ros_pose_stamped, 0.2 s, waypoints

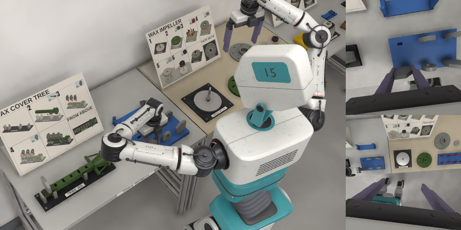R 436 -147 466, 0 0 -100, 0 -100 0, 128. L 385 264 59, 0 0 -100, 22 -98 0, 54. Base. Camera -619 803 1631, 54 -34 -77, -46 -89 7
right_pose: {position: {x: 0.4356, y: -0.1467, z: 0.4664}, orientation: {x: -1.000, y: 0.000, z: 0.000, w: 0.000}}
right_gripper: {position: 0.1280}
left_pose: {position: {x: 0.3848, y: 0.2645, z: 0.0591}, orientation: {x: 0.994, y: 0.111, z: 0.001, w: 0.001}}
left_gripper: {position: 0.0540}
base: {forward: 0.0000, left: 0.0000, turn_left: 0.000}

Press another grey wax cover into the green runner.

right_pose: {position: {x: 0.4354, y: -0.1468, z: 0.4665}, orientation: {x: -1.000, y: 0.000, z: 0.000, w: 0.000}}
left_pose: {position: {x: 0.3848, y: 0.2645, z: 0.0761}, orientation: {x: 0.994, y: 0.111, z: 0.001, w: 0.001}}
left_gripper: {position: 0.0443}
base: {forward: -0.0003, left: 0.0000, turn_left: 0.000}
